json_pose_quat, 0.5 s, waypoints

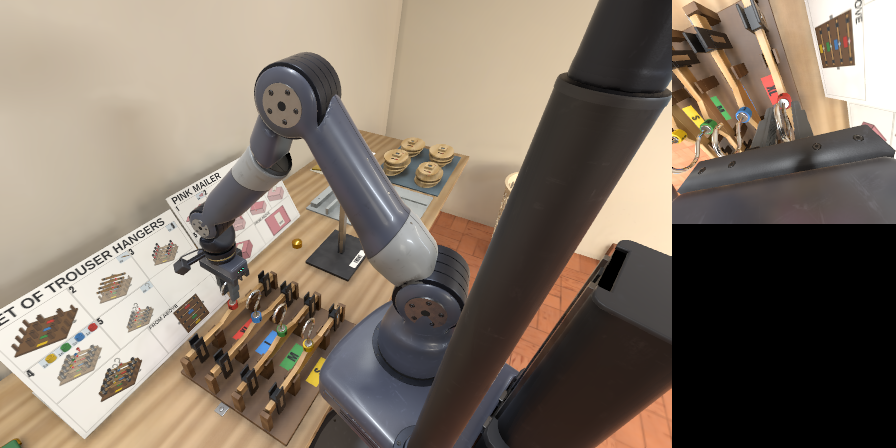R 466 176 144, 0 0 -100, 98 22 0, 24. Base. Camera -87 395 776, 55 -58 -60, -71 -71 4
{"arm": {"position": [0.466, 0.176, 0.144], "rotation": [0.001, -0.625, -0.781, -0.002], "gripper": 0.024}, "base": [0.000, 0.000, 0.000]}

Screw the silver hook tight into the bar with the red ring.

{"arm": {"position": [0.466, 0.176, 0.205], "rotation": [0.002, -0.625, -0.781, -0.006], "gripper": 0.034}}
